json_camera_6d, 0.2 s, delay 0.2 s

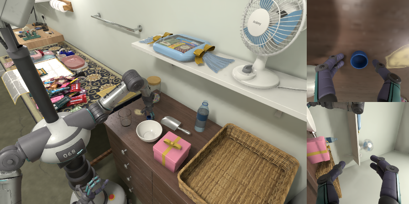R -194 298 649, 65 -74 16, -35 -49 -80, 44, tips 0 -28 96, 8 27 97, -8 27 96. L -29 98 1133, 1 78 63, -69 -45 57, 50, tips 0 32 95, 8 -30 96, -8 -30 97. Camera 807, 0 -78 -63
{"right": {"position": [-0.194, 0.298, 0.649], "rotation": [-0.670, -0.463, 0.581, -0.353, -0.489, -0.797], "gripper": 0.044, "thumb": [0.000, -0.028, 0.096], "index": [0.008, 0.027, 0.097], "middle": [-0.008, 0.027, 0.096]}, "left": {"position": [-0.029, 0.098, 1.133], "rotation": [-0.723, 0.438, -0.535, -0.691, -0.448, 0.567], "gripper": 0.050, "thumb": [0.000, 0.032, 0.095], "index": [0.008, -0.030, 0.096], "middle": [-0.008, -0.030, 0.097]}}

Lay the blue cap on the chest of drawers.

{"right": {"position": [-0.194, 0.298, 0.649], "rotation": [-0.670, -0.463, 0.581, -0.353, -0.489, -0.797], "gripper": 0.044, "thumb": [0.000, -0.029, 0.096], "index": [0.008, 0.028, 0.096], "middle": [-0.008, 0.027, 0.096]}, "left": {"position": [-0.034, 0.050, 1.083], "rotation": [-0.723, 0.438, -0.535, -0.691, -0.448, 0.567], "gripper": 0.051, "thumb": [0.000, 0.032, 0.096], "index": [0.008, -0.029, 0.096], "middle": [-0.008, -0.030, 0.097]}}
